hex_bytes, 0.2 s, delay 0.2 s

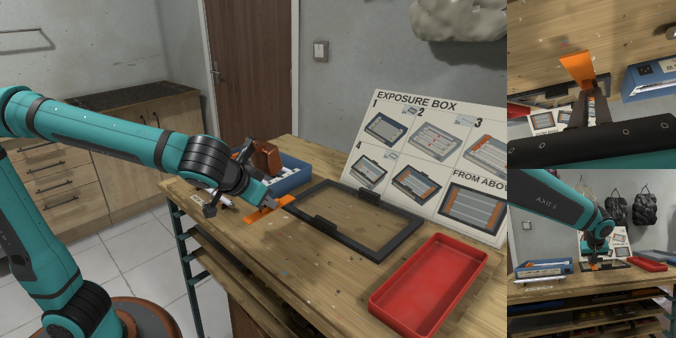R 13 408 616, 53 73 44, -63 0 77, 11. Base. Camera 498, -3 46 89, 100 6 0

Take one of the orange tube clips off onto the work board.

8587FE85C800800800FFF800800800
